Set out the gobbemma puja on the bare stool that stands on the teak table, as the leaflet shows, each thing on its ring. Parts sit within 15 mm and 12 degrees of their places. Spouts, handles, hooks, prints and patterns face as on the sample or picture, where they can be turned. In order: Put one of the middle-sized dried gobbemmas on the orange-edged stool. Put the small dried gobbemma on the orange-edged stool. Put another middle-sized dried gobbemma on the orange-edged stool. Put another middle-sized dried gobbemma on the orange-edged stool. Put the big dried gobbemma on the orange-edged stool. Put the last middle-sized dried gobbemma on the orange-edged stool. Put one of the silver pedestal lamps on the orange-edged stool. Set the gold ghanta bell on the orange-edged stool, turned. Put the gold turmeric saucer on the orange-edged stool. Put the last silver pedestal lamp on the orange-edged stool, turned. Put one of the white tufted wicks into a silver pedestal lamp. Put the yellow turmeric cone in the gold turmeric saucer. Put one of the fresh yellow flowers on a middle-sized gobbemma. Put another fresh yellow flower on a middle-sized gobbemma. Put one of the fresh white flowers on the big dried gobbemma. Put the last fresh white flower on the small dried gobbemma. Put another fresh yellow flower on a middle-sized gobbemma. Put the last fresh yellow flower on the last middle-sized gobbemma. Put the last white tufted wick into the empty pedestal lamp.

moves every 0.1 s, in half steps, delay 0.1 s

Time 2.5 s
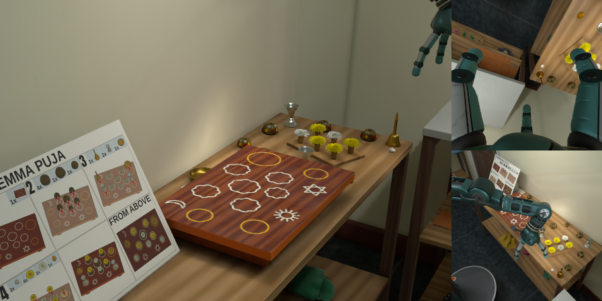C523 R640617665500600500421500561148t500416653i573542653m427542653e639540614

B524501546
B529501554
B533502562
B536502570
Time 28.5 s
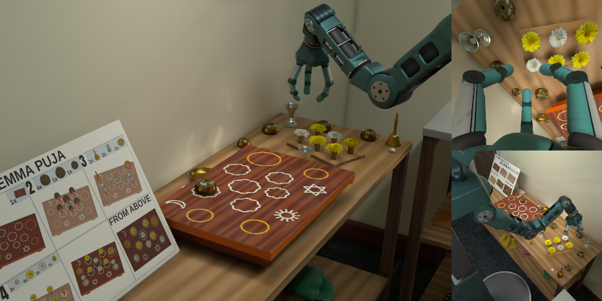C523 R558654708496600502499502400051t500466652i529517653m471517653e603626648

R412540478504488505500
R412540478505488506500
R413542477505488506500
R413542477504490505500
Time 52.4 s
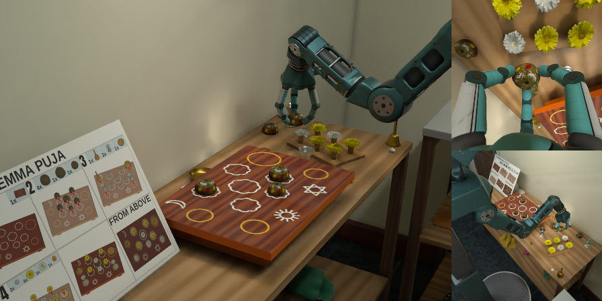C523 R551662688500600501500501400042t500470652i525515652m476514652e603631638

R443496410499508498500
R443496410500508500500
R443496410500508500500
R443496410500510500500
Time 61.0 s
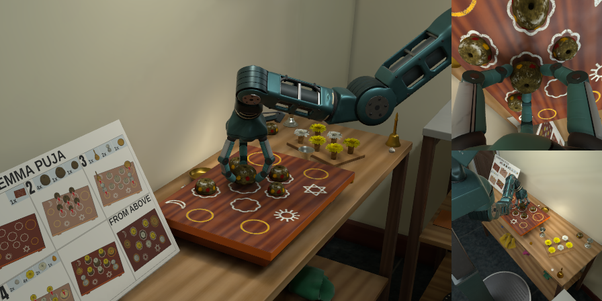C523 R515664602500600500505500400051t500466652i529517652m471517652e580617597

R501516502
R501514502t500506498i492496497m509494497
R501510502t500502499i497498499m503498499
R500504500t500499500i501500500m499500500
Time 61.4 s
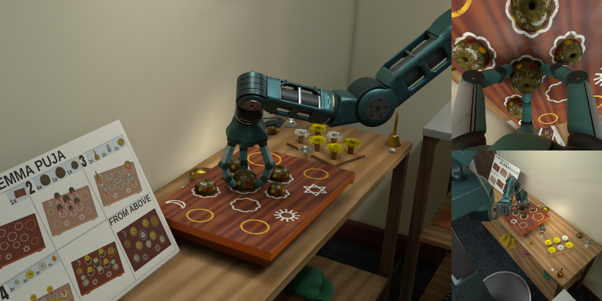C523 R515667603500600500505500400052t500466652i530517652m471517652e581618598

R500502500t500499500m499501500
Rt500498500i501501500m498501500
Rt500498500i502501500m498501500
Rt500496500i504502500m496502500
hold
R500494500
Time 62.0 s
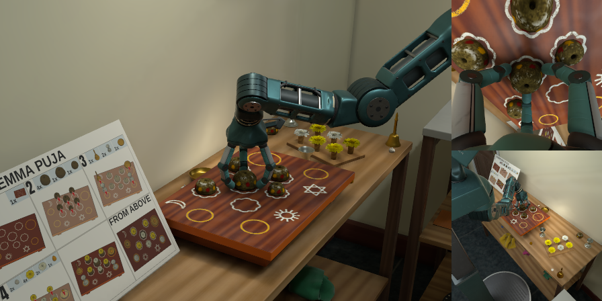C523 R515667603500600500505500400059t500462652i533519652m467519652e581618598

R500482500t500499500
R501468502
R503452508
R505450524i499499500m501499500
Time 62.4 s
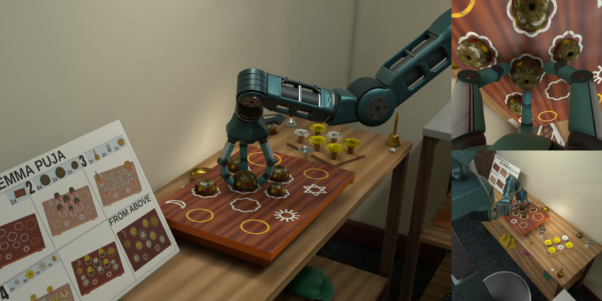C523 R516662603500600500506500400064t500460652i535520652m465520652e580617598

R511464552t500504500i494497499m506497499
R517482577500498500500t500500501i499500500m501500500
R520498595501496502500t500504500i495497499m505497499
R520510602504496502500t500499500i502501500m498501500
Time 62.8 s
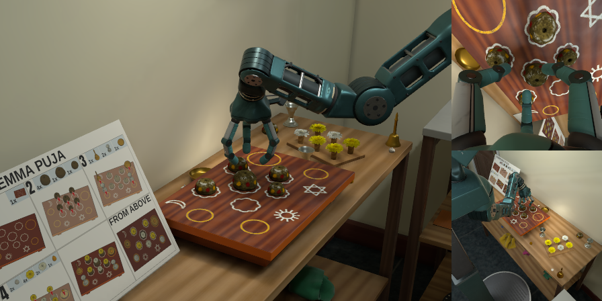C523 R518656613499600500506500400058t500462652i532518652m468518652e581619603

R522514603504496502500i502501501
R522514603504496505500
R522514601504496505500
R523514602504496505500
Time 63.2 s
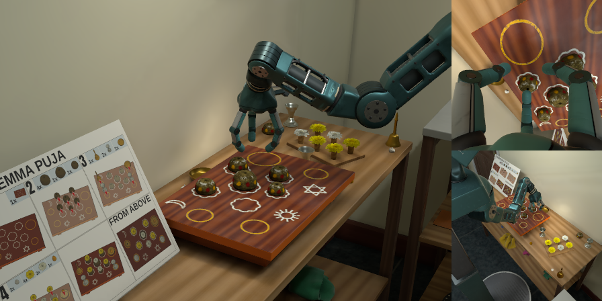C523 R522658636497600502509502400061t500461652i533519653m467519652e587625613

R522514603504494505500
R522514603505494504500
R522514601505496504500
R522514601504496505500
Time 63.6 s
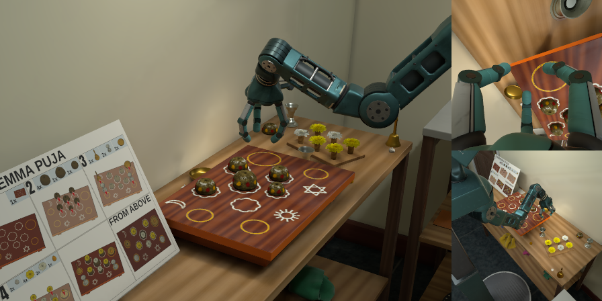C523 R527661659494600504513505401061t500461652i534519653m466519652e592628623

R522514603504494505500
R520514602504494505500
R520514602504496505500
R522514601504496505500
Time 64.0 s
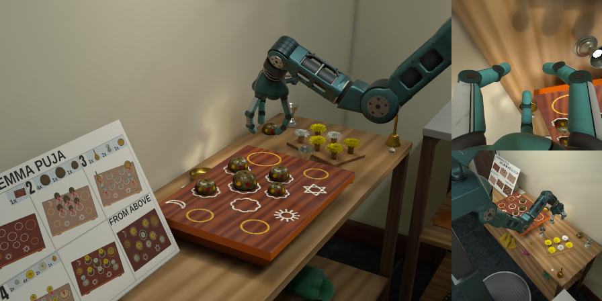C523 R532665681490599506517507402061t500461652i534519653m466519652e596629633

R523514602505496504500
R523512602505496504500
R522512603504496505500
R521516599502496503500
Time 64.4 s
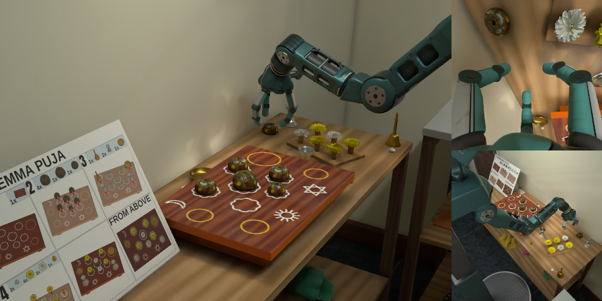C523 R536668704488599508520510403061t500461652i534519653m466519652e599626643

R518518589502498503500
R512520570
R505522544
R499520518
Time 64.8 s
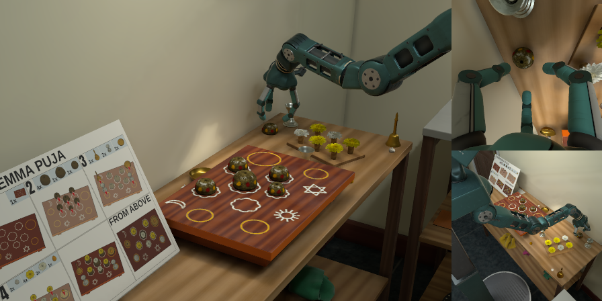C523 R540672725485599508521511403061t500461652i534519653m466519652e599618656

R499510506
hold
hold
hold
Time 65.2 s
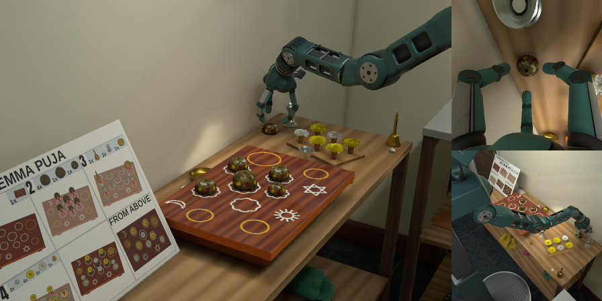C523 R540674726485599509521512403061t500461652i534519653m466519652e598617657

hold
R500508500
R501520502500498500500t500502500i497498499m502499500
R500532503t500505500i495497499m503498500
R496538505i495497500
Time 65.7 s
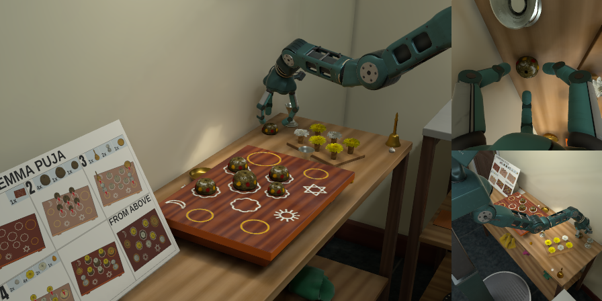C523 R540676726485599509522512403061t500461652i533519653m467519652e598617657

R495532504t500505500i496498500m503498500
R497522502t500505500i496498500m503498500
R499512498t500505500i496498500m503498500
Rt500505500i496498500m503498500
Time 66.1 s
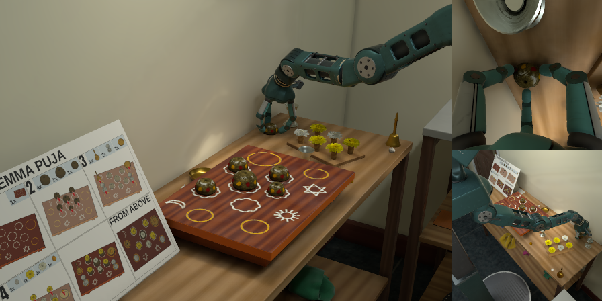C523 R540683727485599509522512403049t500468652i528516652m470517652e597614658

Rt500505500i496498500m503498500
Rt500499500i501500500m503498501
R500498500t500499500m500500501
R500488500t500504498i495497498m503498499
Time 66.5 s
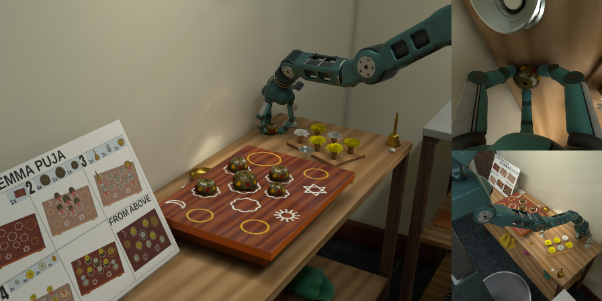C523 R540684727485598509522512403044t500470653i526515653m473515653e597614658

R499474498t500509498i490494497m507496497
R495454484t500511497i487493496m511494496
R494442462m510494496
R488442434
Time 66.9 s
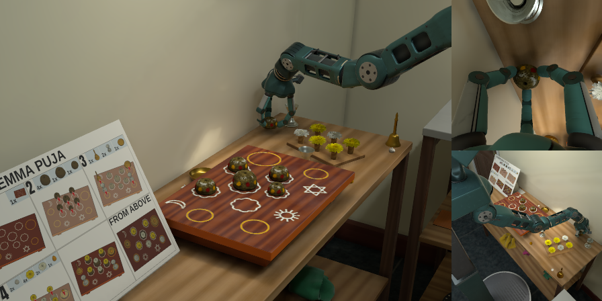C523 R539674723485598509522512403040t500472652i524514652m474515652e598619654

R486454413
R485466402
R482476399
R481484397499498498500
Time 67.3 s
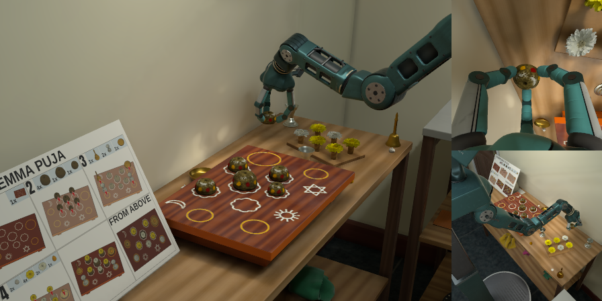C523 R536667705485598509522512403040t500472652i524514652m474515652e600626645

R483488396
R483488396500498500500
R481488397500498500500
R481488397
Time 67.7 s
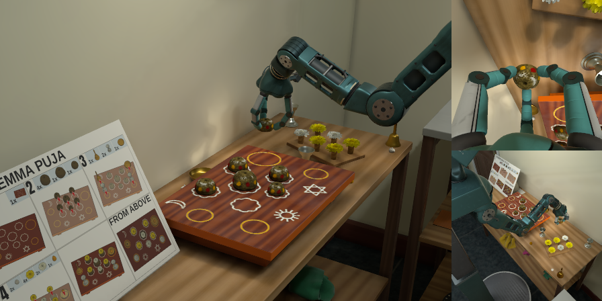C523 R532663680485598510524513404040t500472652i524514652m474515652e600632630

R484488397499498498500
R484486397
R481486397
R481488397497498500500
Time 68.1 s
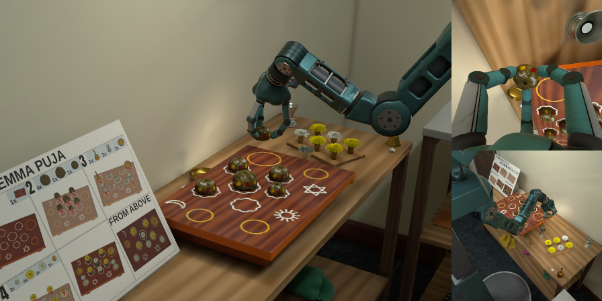C523 R528661660485598509524513404040t500472652i524514652m474515652e600633623

R482488399
R482486399500498500500
R482486399
R483486396499498498500
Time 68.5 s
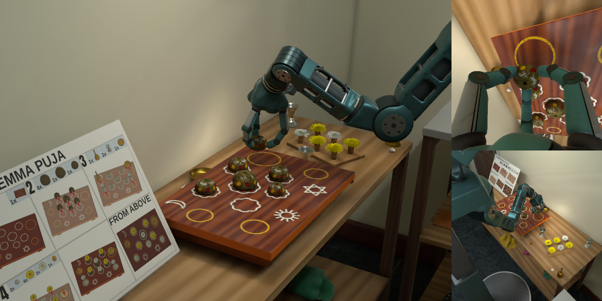C523 R524658634485598509526513404040t500472652i524514652m474515652e596632611

R483488396499498498500
R482488399500498500500
R482488399498498501500
R483486396498498501500
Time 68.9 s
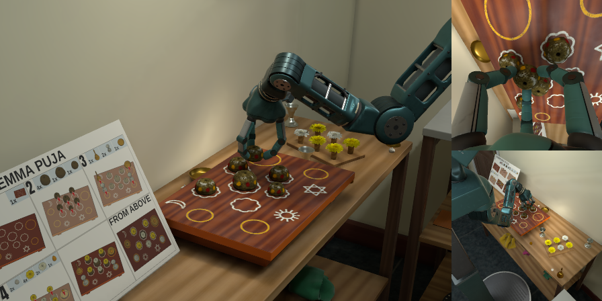C523 R521655614485598509527513405040t500472652i524514652m474515652e593630603

R484490397i488495496
R482500399499498498500i488495496m509495497
R482510401i488495496
R485526416i488495495
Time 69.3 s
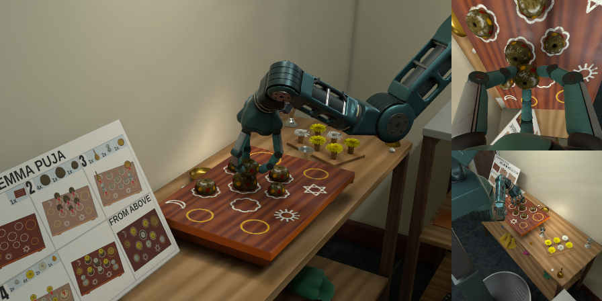C523 R517654591485598509528513405040t500472652i524514652m474515652e589624592

R491540437i488495495
R495538466i488495495
R499530488i489495496
R499516498i488495496
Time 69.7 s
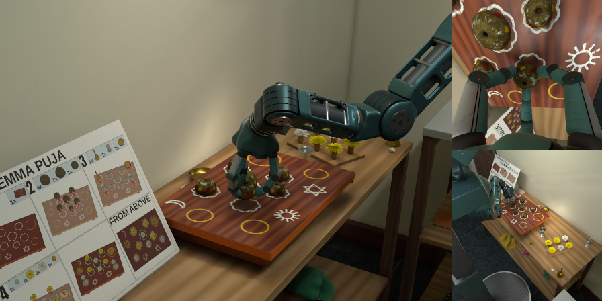C523 R515663580485599508528512405040t500472652i524514652m474515652e588621585

Ri488495496
Ri488495496
Ri488495495
Ri488495495
R503508500i488495495
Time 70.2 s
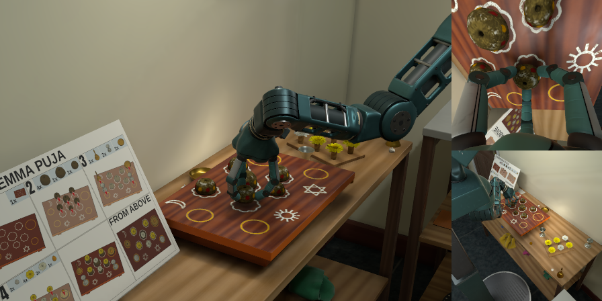C523 R515663580485599508528512405040t500472652i524514652m474515652e588621585

R504514502i488495496
R503516500i488495496
R500514500t500507498i491497497m507496498
R500510500t500502499i497499499m502499499
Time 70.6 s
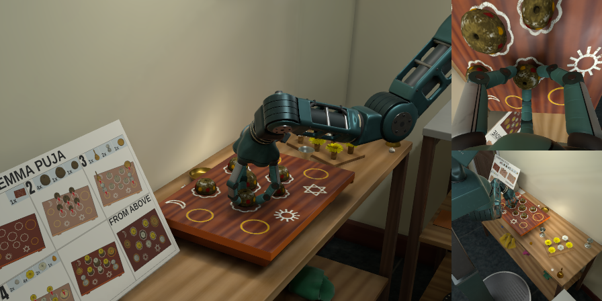C523 R515666580485599508528512405040t500472652i524514652m474515652e588622585

R500506500t500499500i501500500m499500500
Rt500499500m499501500
Rt500498500i501501500m498501500
Rt500498500i502501500m498501500
Rt500494500i506503500m495503500
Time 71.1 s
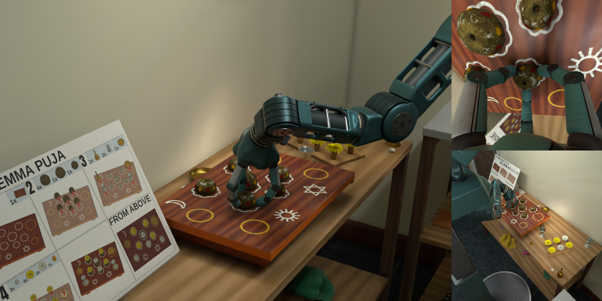C523 R515667580485599508528512405044t500470653i526515652m473516652e588622585

hold
Ri506503500m498501500
Ri505503500
R503490500
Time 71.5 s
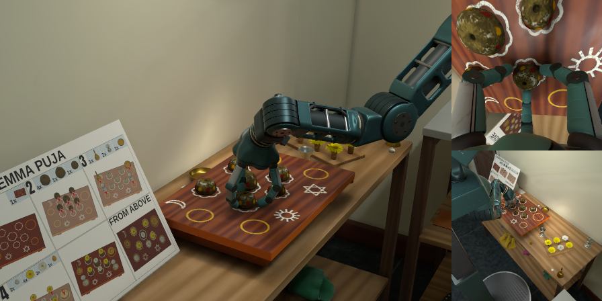C523 R515667580485599508528512405054t500464653i529517652m468518652e588622585

R504476499i504502501
R508460501i500500501
R514448509t500499499m499500500
R528456534500498500500t500499500
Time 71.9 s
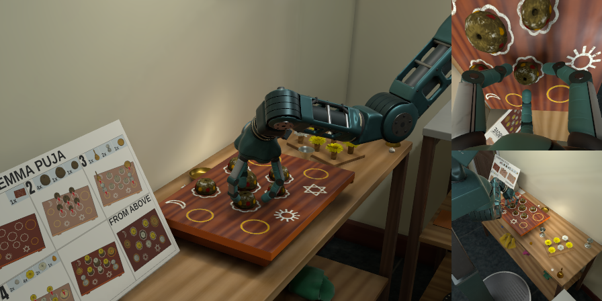C523 R516662580485599508528512405057t500464653i534519653m469518652e589622585

R538470561499494498500
R545488581499492496500
R546500593500488493500
R547506594500486493500
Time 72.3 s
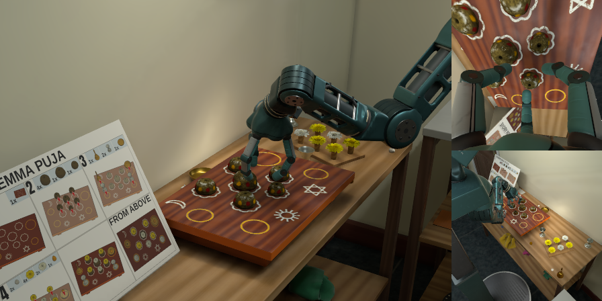C523 R524655591486599507532511406057t500463653i532519653m468518652e594628592

R547506594498486494500
R547506594498486494500
R547506594500486493500
R546506593498486491500
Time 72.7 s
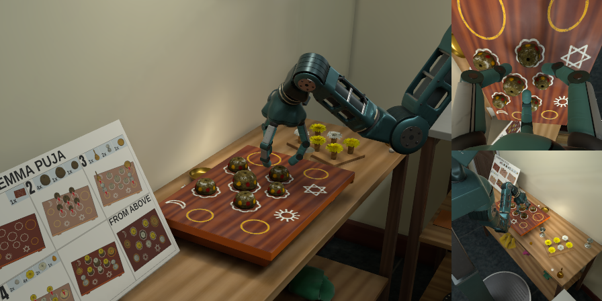C523 R534656612490599504543508410057t500463653i532519653m468518652e603636603

R546506593498486491500
R546508596500486493500
R547508594498486494500
R547508594498486494500
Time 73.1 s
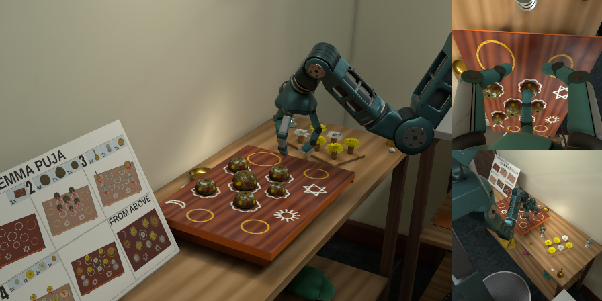C523 R546658636496600501554503416057t500463653i532519653m468518652e612640615

R545510591501486494500
R539522580499490496500
R534534567500494497500
R521534542
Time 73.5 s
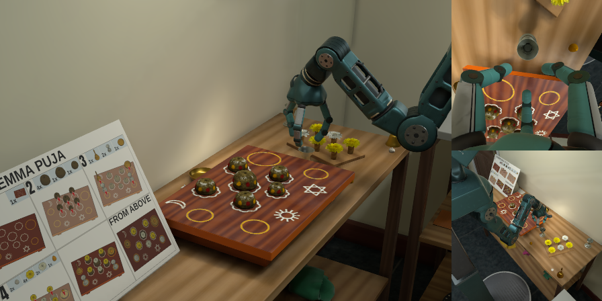C523 R555661653499600500561500421057t500463653i532519653m468518652e616641620

R509528518
R502518503500500500500
R500506500
hold
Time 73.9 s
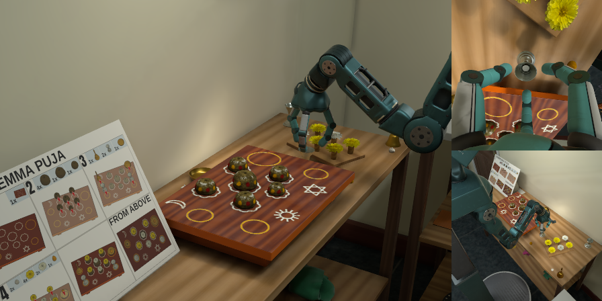C523 R558667658500600500562500421057t500463653i532519653m468518652e620643621

hold
R500506500
R500512503t500503500i497498500m502499500
R500520503t500506500i495497500m504498500
R500526503i495497500
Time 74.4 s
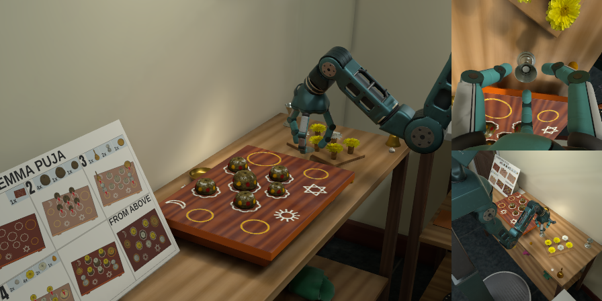C523 R558669659500600500562500421055t500465653i531518653m469518652e621643620

R501522502t500506500i495497500m504498500
R500514500t500506500i495497500m504498500
R498508501t500506500i495497500m504498500
R500504500t500506500i495497500m504498500
